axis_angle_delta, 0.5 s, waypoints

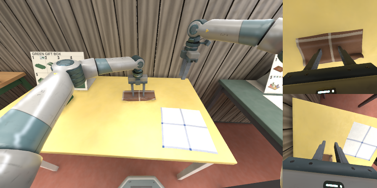R 685 -272 182, 0 0 -100, -100 -1 0, 36. L 688 21 14, 0 0 -100, 2 -100 0, 67. Base. Head 0 41. Camera 140 -1 506, 75 0 -66, 0 -100 0

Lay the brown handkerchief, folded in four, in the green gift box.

right position: 0.0 0.0 0.0
left position: 0.0 0.0 -0.5; gripper: 6.1
base: 0.0 0.0 0.0
head: -0.2 0.0
